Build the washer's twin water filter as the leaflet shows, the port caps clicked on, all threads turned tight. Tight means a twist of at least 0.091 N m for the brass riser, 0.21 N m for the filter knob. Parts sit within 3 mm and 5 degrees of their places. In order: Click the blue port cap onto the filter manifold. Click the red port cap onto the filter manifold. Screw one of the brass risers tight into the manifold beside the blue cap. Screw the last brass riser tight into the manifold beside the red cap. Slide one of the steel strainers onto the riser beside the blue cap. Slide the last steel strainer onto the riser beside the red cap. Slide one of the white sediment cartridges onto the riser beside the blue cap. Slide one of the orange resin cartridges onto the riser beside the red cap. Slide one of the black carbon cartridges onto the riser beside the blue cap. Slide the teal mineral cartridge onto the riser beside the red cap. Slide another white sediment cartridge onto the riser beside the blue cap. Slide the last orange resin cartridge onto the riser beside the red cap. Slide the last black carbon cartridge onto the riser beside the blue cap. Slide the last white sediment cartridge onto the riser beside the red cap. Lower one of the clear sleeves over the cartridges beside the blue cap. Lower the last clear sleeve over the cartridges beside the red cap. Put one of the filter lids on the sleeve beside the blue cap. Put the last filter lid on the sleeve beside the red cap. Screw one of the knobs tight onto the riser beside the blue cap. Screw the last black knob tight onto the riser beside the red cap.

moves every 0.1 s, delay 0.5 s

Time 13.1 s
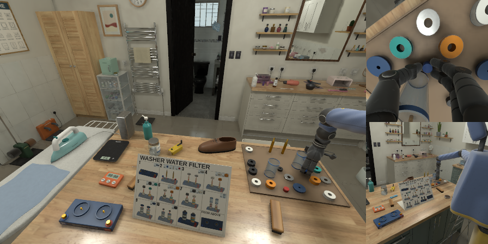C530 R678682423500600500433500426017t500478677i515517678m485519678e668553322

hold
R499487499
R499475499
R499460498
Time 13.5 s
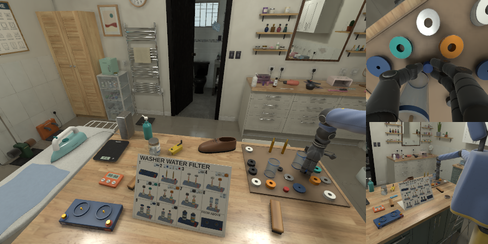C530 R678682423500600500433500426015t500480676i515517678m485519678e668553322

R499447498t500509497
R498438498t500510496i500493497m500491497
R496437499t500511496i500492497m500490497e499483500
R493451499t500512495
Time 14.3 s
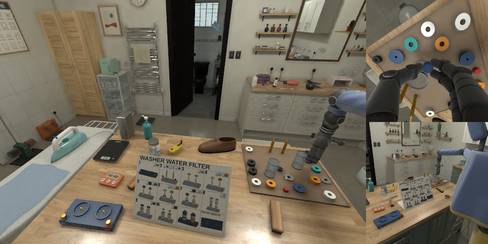C530 R678653423500600501433501426015t500480676i515516678m485519678e672546316

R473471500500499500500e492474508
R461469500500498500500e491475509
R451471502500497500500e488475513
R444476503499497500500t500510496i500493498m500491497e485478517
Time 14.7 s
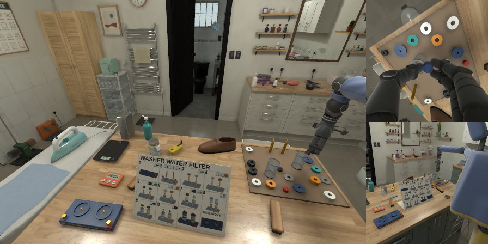C530 R673641424500600500434500425015t500480676i515517678m485519678e671542315

R438480504499497501500t500509497i500494498e484482518
R435484504500496501500t500510497i500493498e484486519
R435488503500496501500t500511496i500492497m500490496e482487521
R434490503499497501500m500489496
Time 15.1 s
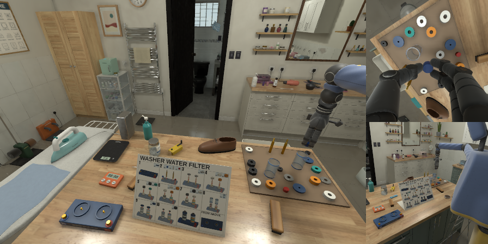C530 R657629425500600501436501423015t500480676i515517678m485519678e669530317

R434492503500497501500
R433494504500496501500t500512495e476490526
R433496504500496501500e473488527
R432497504500496501500e471490528
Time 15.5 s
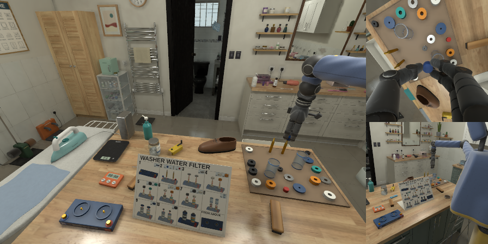C530 R630622427501600500440501420015t500480677i515517678m485518678e663522324

R433498503500496501500e470493528
R434499503500496501500e468493528
R434499503500495501500e466494528
R433498503500495501500e464495528
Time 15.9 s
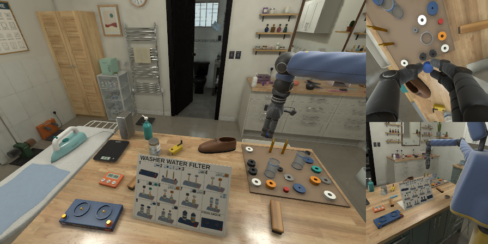C530 R601620428501600500444501417014t500480676i515516678m485518678e652516334

R433498502500496501500t500509497i500493498m500491497e462495527
R433498502500496501500t500511496m500490496e460496526
R434498501500496501500i500492498e459497525
R434498499500496501500i500493498m500490497e458498524
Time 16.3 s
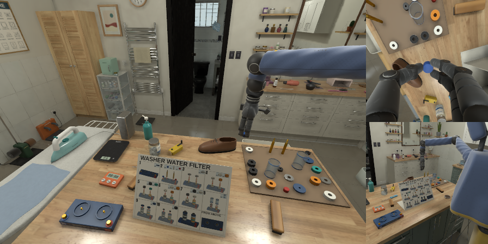C530 R573620430501600500450501414014t500480676i515516678m485518678e637512346

R434499498500496501500i500492497e456499523
R433498497501495501500e455499521
R434498495501495501500m500489496e454500519
R434498494500496501500t500510496m500490496e452501518
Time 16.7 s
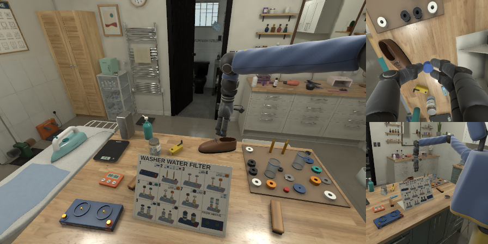C530 R544620431501600500455500411015t500480676i515517678m485518678e619508358

R435498492500496501500t500508497i500495498m500492497e451502517
R434498490500496500500e451501514
R435498489500496500500e450502512
R435498487501495501500e450503510
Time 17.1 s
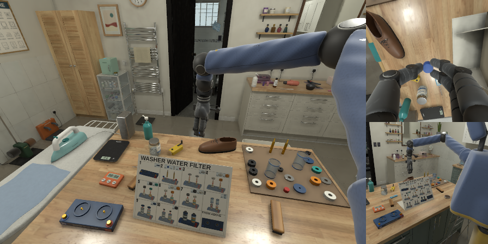C530 R515620430500600500462500408015t500480676i515516678m485518678e599506366

R435498485501495501500e447494505
R437499483500496501500t500509497i500494498e444489501
R437498480500496501500m500491497e446495501
R438498477500496500500t500511496i500493497e449503501
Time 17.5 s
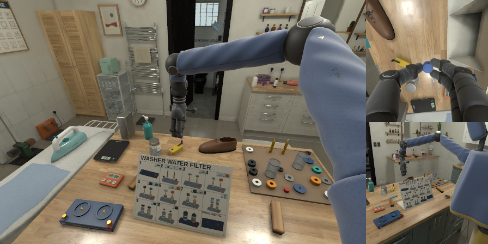C531 R486620426501600499467500406015t500480676i515517678m485518678e576506372

R439498475501496500500e451506500
R440499472500496501500m500490497e452506498
R442499468500496501500t500509497i500494498m500492497e453503495
R443498465500496501500t500508497i500495498
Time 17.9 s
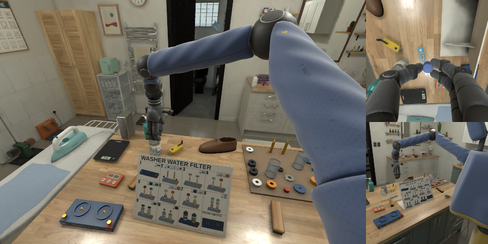C530 R458620419500600500474500404015t500480676i515517678m485518678e552502373

R444498462500496501500
R447499459500496500500
R449500457500496500500
R451501456500497501500e456503487
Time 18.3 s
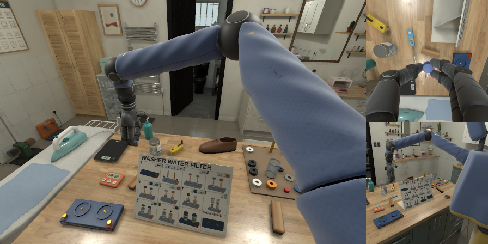C531 R433620407500600500480500402015t500480676i515516678m485518678e531502371

R451502455500496501500e457505486
R451504455500496501500e455509485
R451509456500497500500
R452513457500497500500
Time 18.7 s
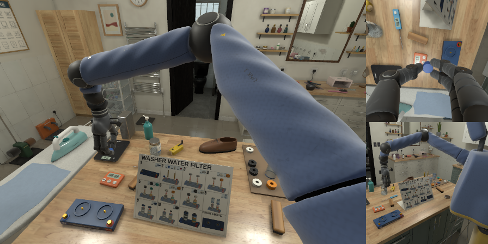C530 R409619390501600500486500401015t500480676i515517678m485518678e512504367

R453520458500496501500
R456528461501497501500
R465539468500498501500t500510497i500494498m500491497
R476550477500498501500t500511496i500493498m500490497
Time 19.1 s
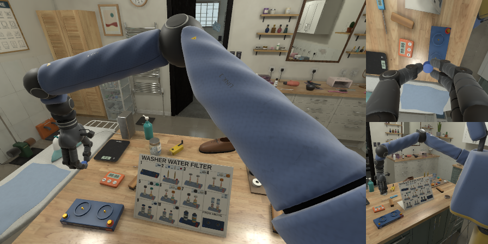C530 R388622371500600500491500400015t500480676i515517678m485518678e492506359

R488557487t500512496i500492498
R496559495m500489496
R501552500
R503539500
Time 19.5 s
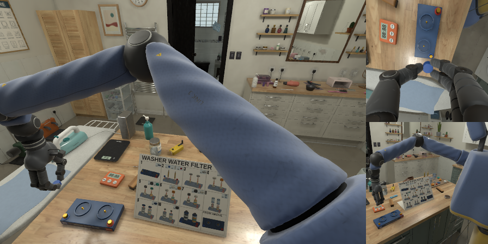C530 R368638354500600500496500400015t500480676i515517678m485518678e474516352

R503523499
R502509499
Rt500510497i500493498m500490497
Rt500508497i500495498m500492497
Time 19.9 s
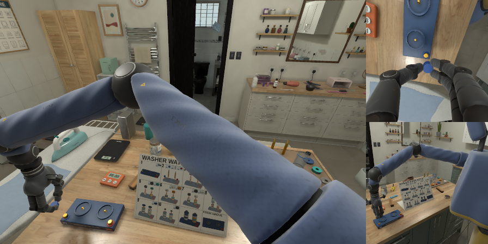C530 R366660351500600499497499400015t500480676i515517678m485519678e467534351

hold
hold
hold
R501499499
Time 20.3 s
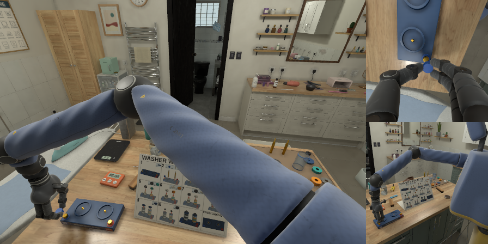C530 R366667351500600500497500400015t500480677i515517678m485518678e467538352

R502499500
hold
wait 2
R504507501t500513495i500490497m500488496
R506514503t500520491i500485494m500483493
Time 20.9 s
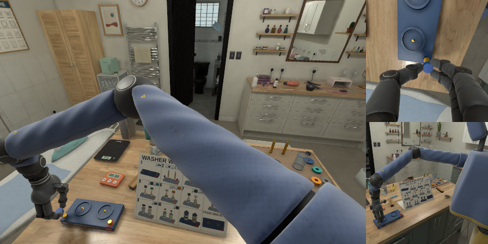C530 R366667352500600500497500400015t500480677i515517678m485519678e468538352

R505516502t500521491m500482493
R502514500i500485494
R501512499m500482493
R500509499t500515494i500489496m500486495
Rt500505499i500496499m500495499
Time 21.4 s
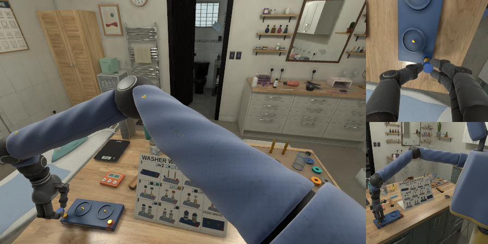C530 R367669352500600500497500400014t500480676i515516678m485518678e468541353

R501499499t500499500i500501500m500501500
R501496500t500498500i500502500m500502500
R500493500t500504499i500497499m500496499
Rt500513496i500490497m500489497
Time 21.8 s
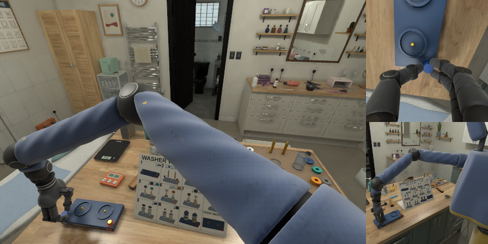C530 R368676353500600500497500400013t500481676i515516678m485518678e468545353

Rt500520492i500484494m500483494
Rt500521491i500483494m500482493
Rm500482493
hold
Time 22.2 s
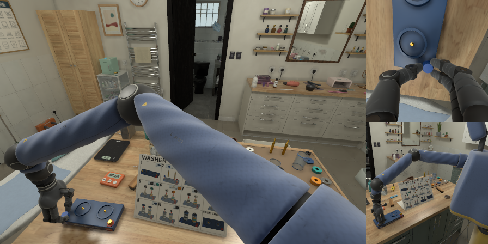C530 R368675353500600500497500400018t500478677i515518678m485520679e468544353

hold
R501504500i500484493
R501509499
R500512499
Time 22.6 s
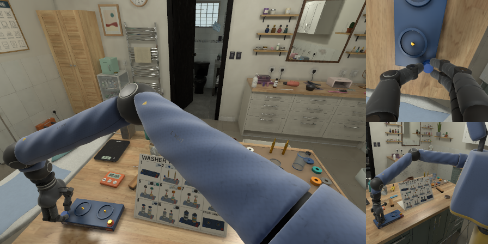C530 R368675353500600500497500400013t500481676i515516678m485519678e468544353

R500513499t500523490i500483493m500480492e497516498
R501513499t500525488i500481492m500478491e497516499
R501508500t500528486i500480492m500477490e499509499
R500503499e499508499
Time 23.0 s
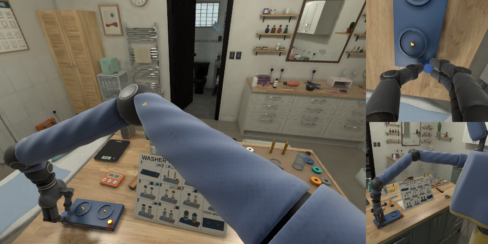C530 R368676353500600500497500400013t500481676i515515678m485518678e467545353

R500498498i500481493e501508500
R499493498i500481492e500502500
R500489498501500500500e500497499
R500489498e500497499
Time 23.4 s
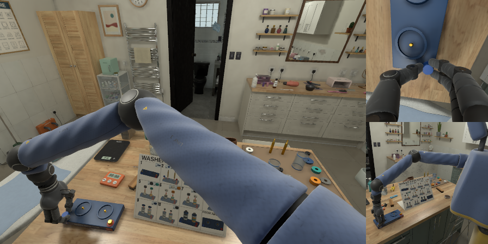C530 R367680354500600499497499400011t500481676i515513676m485518677e467550353

Re499497499
R501491498
hold
hold
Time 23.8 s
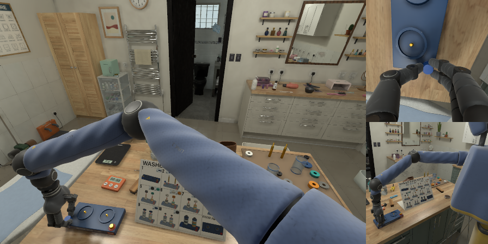C531 R368687353500600499497499400011t500481676i515513677m485518678e469558353

hold
R500498499t500522490i500484493m500482493
Rt500508497i500495498m500494498
R501496499t500499500i500501500m500501500
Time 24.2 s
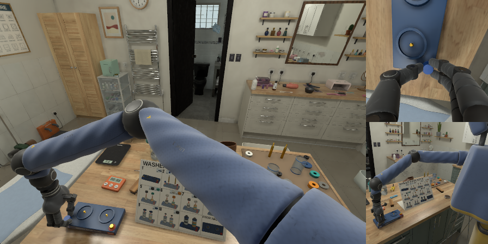C530 R368684353499600500497500400012t500481676i515513677m485518678e469556354

Rt500498500i500502500m500502500
R501500499i500501499
R502507499m500500499
R501507500i500501500
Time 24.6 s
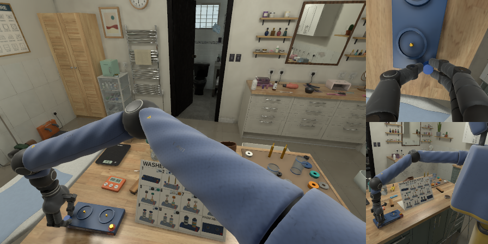C530 R368685352500600500497500400013t500481676i515514677m485518678e469557353

Rt500500499
hold
Rt500504500i500502501m500501500
Rt500503501
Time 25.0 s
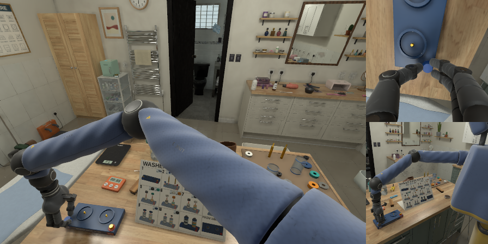C530 R368686353500600500497500400017t500478677i515515677m485521678e468558353

R501499499t500500501
Rt500500499i500499500m500497499
R501498498t500501499
R501495499t500503499i500497500m500496500
R501492499m500497500
R501493499
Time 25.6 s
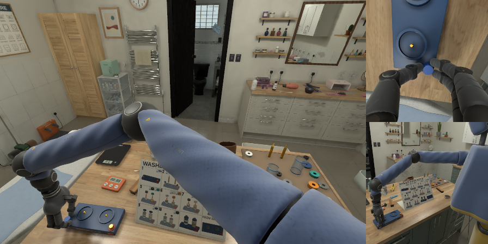C530 R368687353500600500497500400018t500479677i515517678m485523678e468558353

R501495499m500496499
Rt500503499
hold
hold
Rt500501500m500498500
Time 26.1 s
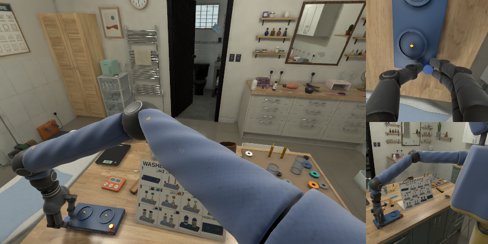C530 R368685353500600500497500400016t500480677i515515678m485522678e468557353

R501498499t500499500m500500501
Rt500498500i500502500m500502500
Rt500497500i500503500m500503499
Rt500496500i500505500m500504499
Rt500496500i500508500
Rm500501500
R500496499t500497500i500507500m500501500
R500486499t500497500
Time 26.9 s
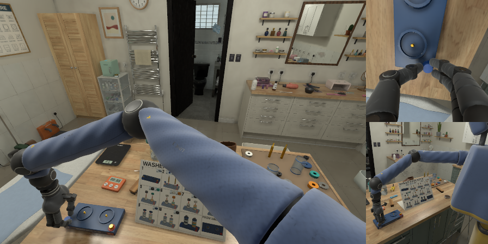C530 R368684353500600500497500400018t500479677i515516678m485523679e469557354

R502474498
R505459497
R508446496
R515440492e516461508
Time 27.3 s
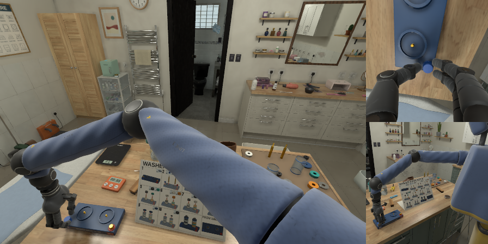C530 R368684353500600500497500400027t500474677i515523678m485526678e468556353

R523440488e522460511
R533446483499501499500e530466515
R541453480e536467515
R548464476e537461512
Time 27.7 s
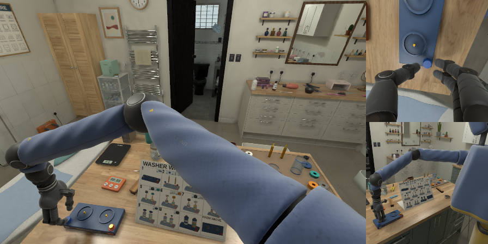C530 R369671352499600501497500400032t500472677i515527678m485526678e473546356

R551471475e538462510
R554478473499501499500e538460507
R558487470e539471508
R559491471e541485511
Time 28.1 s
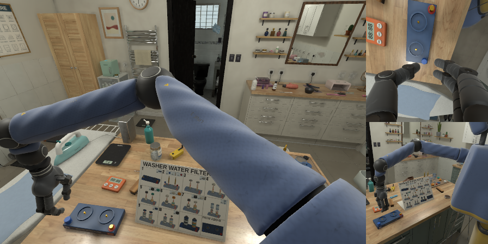C530 R381647347499600501496501400032t500472677i515527678m485526678e486530363

R560497471e541496513
R561499474499501499500e541498512
R562500477e543499511
R563500481499501498500e546500511
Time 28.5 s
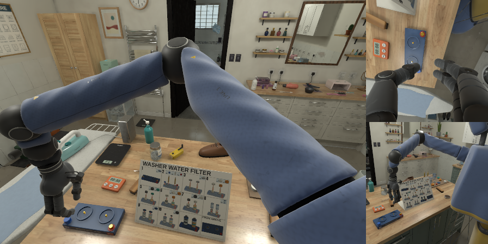C530 R403635336499600501495501400032t500472677i515527678m485526678e503511367

R564500486e550500510
R565500491499501499500e556500508
R565500495499501499500e561501506
R565500500499501498500e565502503
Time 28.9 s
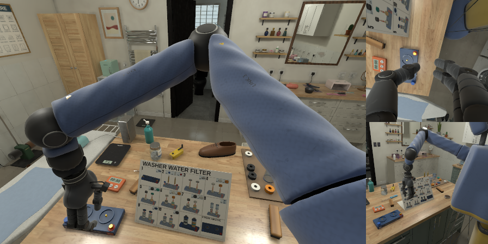C530 R430634325498600501494501400032t500472677i515527678m485526678e522509372

R565500504499501498500e570503500
R565500508e575504497
R562500509500501499500e574501492
R540500505e544479485
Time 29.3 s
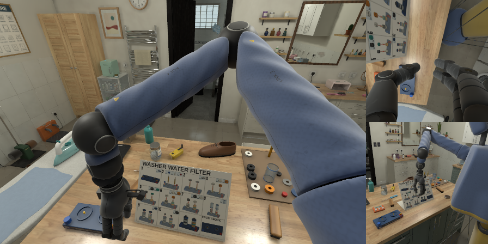C530 R462633321498600501492501400032t500472677i515527678m485526678e545508375

R514499502e507456481
R500498500500500498500e495465486
Re501488494
hold
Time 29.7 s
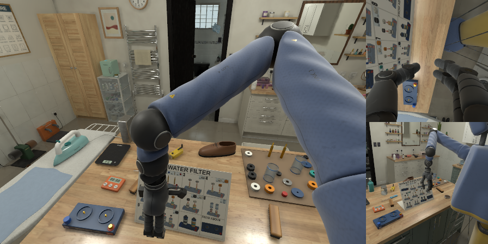C530 R487634324499600500491500400032t500472677i515527678m485526678e577509374

hold
hold
hold
hold
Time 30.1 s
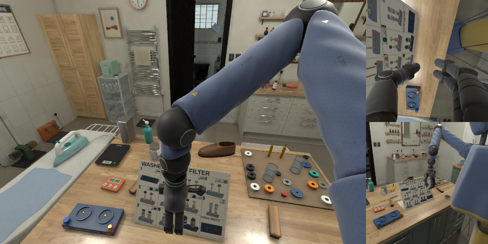C530 R494633325500600500491500400032t500472677i515527678m485526678e576495369

hold
hold
hold
hold
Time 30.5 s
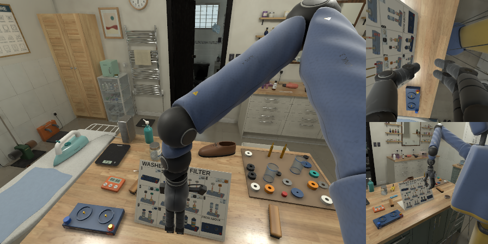C530 R494633325500600500491500400032t500472677i515527678m485526678e577495368

hold
hold
R497499498
hold
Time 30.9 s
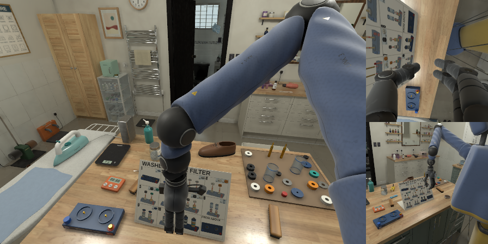C530 R494633325500600500491500400032t500472677i515527678m485526678e577495368

hold
R499499498
hold
hold
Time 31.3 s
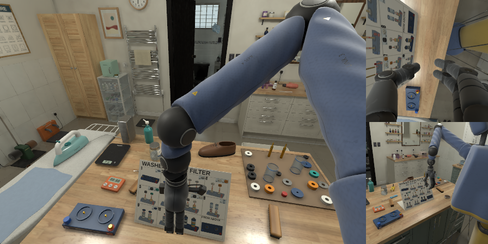C530 R494633325500600500491500400032t500472677i515527678m485526678e576495368

Re501492496
Re496480491
R499499498e493474488
Re492473487
Re492474487
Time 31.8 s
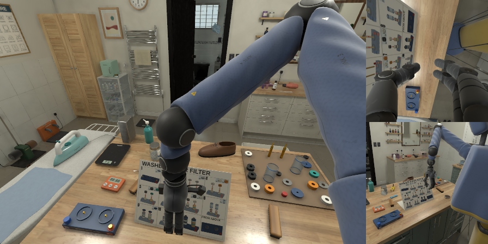C530 R494633325500600500491500400032t500472677i515527678m485526678e576495369

Re491475486
Re489475486
Re488476485
R499499499e487476485
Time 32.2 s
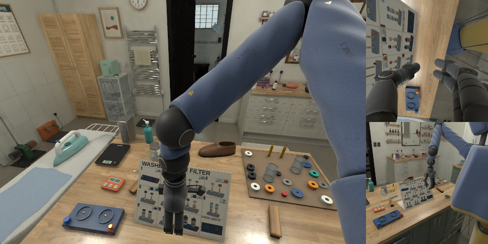C530 R494634325500600500491500400032t500472677i515527678m485526678e571484364

Re485477484
Re485477484
Re484479483
Re483480483
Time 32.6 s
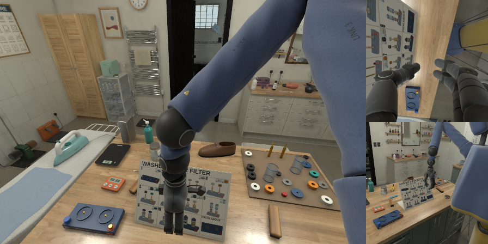C530 R494634325500600500491500400032t500472677i515527678m485526678e564472357

Re482480482
Re480481482
R501498500e483482482
R509494505e500485485
